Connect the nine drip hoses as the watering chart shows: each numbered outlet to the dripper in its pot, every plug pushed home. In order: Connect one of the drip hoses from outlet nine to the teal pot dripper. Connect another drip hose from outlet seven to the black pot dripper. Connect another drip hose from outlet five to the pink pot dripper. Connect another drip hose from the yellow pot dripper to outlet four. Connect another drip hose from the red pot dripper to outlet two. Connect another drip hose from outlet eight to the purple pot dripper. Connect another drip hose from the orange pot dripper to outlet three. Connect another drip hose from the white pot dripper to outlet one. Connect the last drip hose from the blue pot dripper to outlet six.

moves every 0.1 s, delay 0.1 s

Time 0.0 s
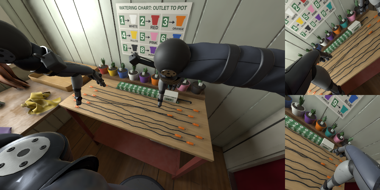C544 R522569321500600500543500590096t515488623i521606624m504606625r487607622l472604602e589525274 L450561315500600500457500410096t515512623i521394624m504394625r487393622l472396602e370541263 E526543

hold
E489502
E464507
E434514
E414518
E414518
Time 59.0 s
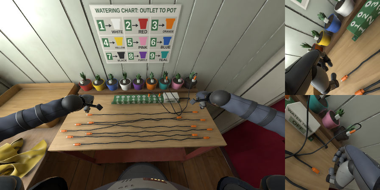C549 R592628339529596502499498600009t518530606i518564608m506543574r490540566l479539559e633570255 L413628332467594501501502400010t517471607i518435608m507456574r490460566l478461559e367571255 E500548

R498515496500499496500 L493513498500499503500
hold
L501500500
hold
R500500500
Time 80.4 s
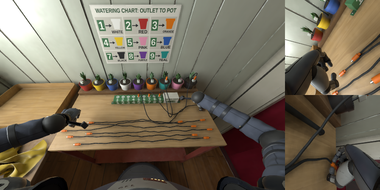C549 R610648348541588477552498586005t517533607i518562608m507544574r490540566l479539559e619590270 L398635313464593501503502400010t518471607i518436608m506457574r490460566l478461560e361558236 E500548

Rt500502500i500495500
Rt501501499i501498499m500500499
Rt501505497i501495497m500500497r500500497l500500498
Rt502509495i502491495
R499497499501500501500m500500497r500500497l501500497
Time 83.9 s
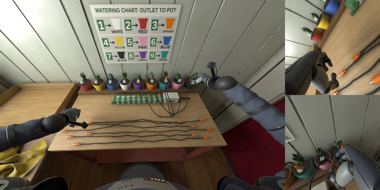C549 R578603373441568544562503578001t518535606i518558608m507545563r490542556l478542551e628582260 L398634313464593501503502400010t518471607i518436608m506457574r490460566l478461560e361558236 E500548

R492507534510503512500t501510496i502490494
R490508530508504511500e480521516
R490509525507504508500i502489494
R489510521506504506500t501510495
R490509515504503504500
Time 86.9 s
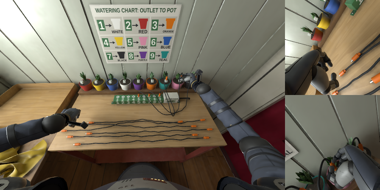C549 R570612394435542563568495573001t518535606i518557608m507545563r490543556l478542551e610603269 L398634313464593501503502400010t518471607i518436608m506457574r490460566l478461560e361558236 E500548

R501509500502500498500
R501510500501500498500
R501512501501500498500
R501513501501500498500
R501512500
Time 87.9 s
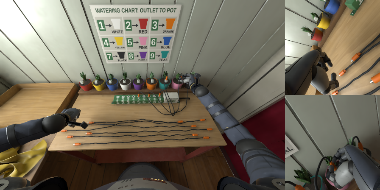C549 R570614394436541565567487573000t520535606i519557608m507545563r490543556l478542551e608606268 L398634313464593501503502400010t518471607i518436608m506457574r490460566l478461560e361558236 E500548

Rt498494502i499507500m500499510r500499505l500498504
Rt498493502i499508501r500499504
R502500499t498494500r500500502l500500502
R506498494t499498499i500502500r500500502
R511494489498499499500t500500499i500499500r500500502
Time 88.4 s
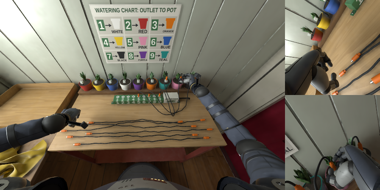C549 R571614393436541566567487573011t517528607i517566608m507543574r490541563l478539557e608606267 L398634313464593501503502400010t518471607i518436608m506457574r490460566l478461560e361558236 E500548

R517489485495496497500r500500502l500500502
R520485481492493495500r500500502
R516487478489492493500t500501500r500499502
R511490476488492490500r500499502l501500501e530451492
R506493474489491488500
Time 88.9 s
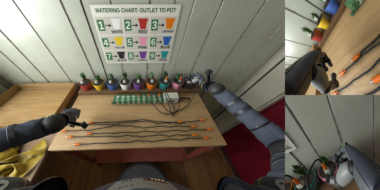C549 R579608383435555553559492581010t517529606i518564608m507543574r490540566l478539559e622591263 L397634313464593501503502400010t518471607i518436608m506457574r490460566l478461560e361558236 E500548

R503495472489492487500
R500498471489492486500
R499498471490492486500r500500499
R498499471492492486500
R497500471492492485500
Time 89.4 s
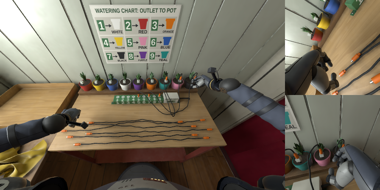C549 R580607366446578532545494589009t517530606i518564608m507543574r490540566l479539559e632574257 L398635313464593501503502400010t518471607i518436608m506457574r490460566l478461560e361558236 E500548

R497501471492493485500
R497502471493493485500
R497504470493492484500
R497506471494492484500
R497508471495493485500
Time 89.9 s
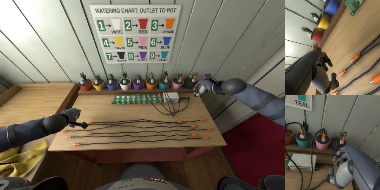C549 R580609351467593515531495595009t517530606i518564608m507543574r490540566l479539559e634568253 L398635313464593501503502400010t518471607i518436608m506457574r490460566l478461560e361558236 E500548

R496509471495493485500
R497511471495493484500
R497512471495493484500
R497514471496493484500
R497516471497492484500
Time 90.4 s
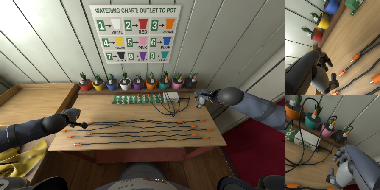C549 R579616332498600504515497599009t517530606i518564608m507543574r490540566l479539559e636566250 L398635313464593501503502400010t518471607i518436608m506457574r490460566l478461560e361558236 E500548

R496517470497492483500
R496519470497493483500
R497522472498493484500
R497525474499493486500
R498525481499495489500
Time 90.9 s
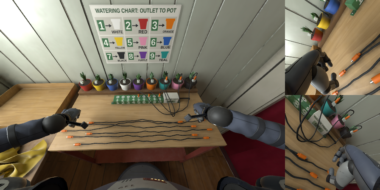C549 R579627316529596502500498600009t517530606i518564608m507543574r490540566l479539559e635569249 L398635313464593501503502400010t518471607i518436608m506457574r490460566l478461560e361558236 E500548

R498523488499497493500
R499514494500499497500
R500505498
hold
hold
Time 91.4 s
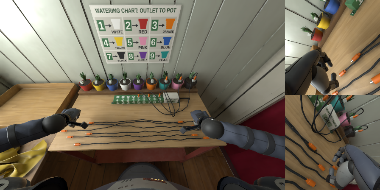C549 R579634311537593503496498600009t517530606i518564608m507543574r490540566l479539559e634574249 L398635313464593501503502400010t518471607i518436608m506457574r490460566l478461560e361558236 E500548

R501507501500501494500e495509510 L498507500499500503500
R503515501500501488500 L496515500499500505500
R503520501500501486500 L496518500500500506500
R502521500500502487500 L496517500500501506500
R501520499500501490500 L497515499500501505500
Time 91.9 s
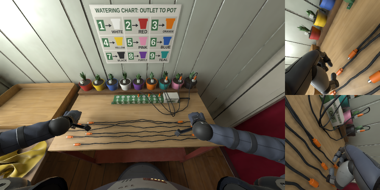C549 R581641312552585503498498600009t517530606i518564608m507543574r490540566l479539559e630581254 L396640313457590500503502400010t518471607i518436608m506457574r490460566l478461560e362562238 E500548

R501518500500500494500 L498512499
R501511503 L499511500500500501500
R500503505 L499511500500500502500
R500500507 L500509500
R500500507 L500506500
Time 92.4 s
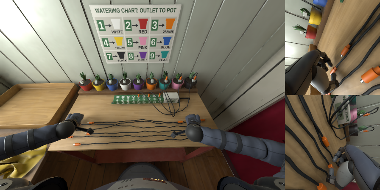C549 R581647313559581502498498600009t517530606i518564608m507543574r490540566l479539559e626588257 L395647313453588500502501400010t518471607i518436608m506457574r490460566l478461560e363567240 E500548

R500503503 L500504500
R500506499 L500504499
R500505498
hold
hold
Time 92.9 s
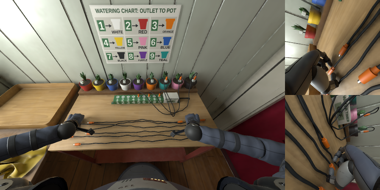C549 R581648315558581503498497600009t517530606i517565608m507543574r490540566l479539559e626589258 L395649313453588501502502400009t517470606i518435607m506457574r490460566l478461560e363569241 E500548

Rt500504500i500496500 Lt500496500i500504500
Rt500505500i500495500
Ri500498500 Lt501496500i501505500
R500504498i500501500 Li501504501
Ri500501500 Li501504501
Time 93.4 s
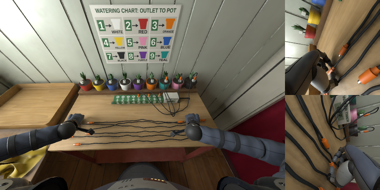C549 R581648315558581503498497600004t517534607i518564608m507543574r490540566l479539559e626589257 L395648313453588501502502400004t517467606i518439607m506457574r490460566l478461560e363569241 E500548

Rt500501500 Lt500498501i500504501
Rt500502500 Lt500501500i499500500
Lt501497498i501504498m500500499r500500499l500500499
Lt502492496i502508496m500500497r500500497l501500497
Lt502489495i502511495
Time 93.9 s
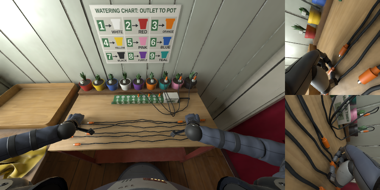C549 R581648315558581503498497600003t517536607i517565607m507543574r490540566l479539559e626589257 L394649313453588501502502400002t517466606i519442607m507457574r490460566l478461559e363569241 E500548

Rt500501500 Lm500500497r500500497l501499497
Lm500500497r500500497l501499497
Rt500496499 Lm500500497
Rt500499498i500497499m500500499l500500499 Lm500500497r500500497l500500498
Rt500499500i500497500m499500500l500499500
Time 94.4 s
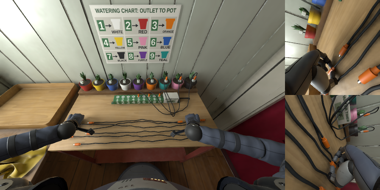C549 R581648315558581503498497600004t517535606i517565607m507543574r490540566l479539559e626589257 L395648313453588501502502400001t517465606i519442607m507457569r490460561l479460555e363569241 E500548

Rt500502501i500496501l500500501 Lm500500497r500499497l500500498
Rt500502501i500501501m500500501l500500501
Ri500501500 Lm500500497r500499498l500499498
hold
hold
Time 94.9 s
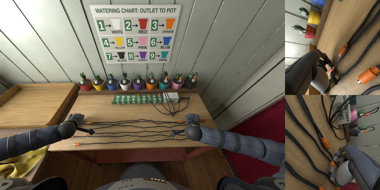C549 R581648315558581503498497600002t517537606i517565607m506543574r490540566l479539560e626589258 L395648313453588501502502400001t517465606i518442607m507457565r490459557l479460552e363569241 E500548

Rt500498499i500499500 Lm500499499r499499499l500499499
Rt501502497i501495498m500500498r500501498l500500498
Rt501506496i501491497m500500497r500500497l501500497
Rt501507496i502490496m500500497r500500497
Rm500500497r500500497l501501497
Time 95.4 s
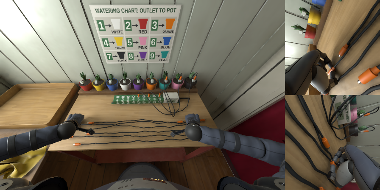C549 R581648315558581503498497600000t518539604i518563606m507543572r490540564l479539558e626589257 L394648313453588501502502400002t517465606i518442607m507456563r490458556l478458551e363569241 E500548

Rm500500497r500500497
R499502498t500505497m500500497r500500497l500500498 L500502499
R497495495501500499500t501506497i502491497m500500497r500500497l500500498 L500497499500500499500
R494487491504500498500m500500497l500500498 L501492499500500497500
R488482483505500497500m500500497r500501497l500501498 L502488499500500495500t501491496i502509496m500499499r500499499
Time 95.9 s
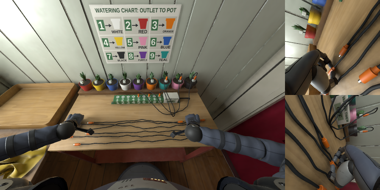C549 R580646313559581504498496600000t518539604i519562607m507543567r490540559l479540554e626589257 L395647312454589501502502400001t518465606i518442607m507456563r490458556l478458551e363568240 E500548

R482483475505500496500t500508497i501491496m500500497l500501498 L503488498500500493500t500495497i501506497
R481489475505500496500e489516505 L503491499500500494500t500496498i500505498
R483495478504500496500m500501498r499501499l500501499e487518504 L502495499500500495500
R485498481504500496500e485528490 L502497499500500496500
R484499481504500496500t501509495i501491496m500501499r499501499l500501499e480541467 L502497500500500497500
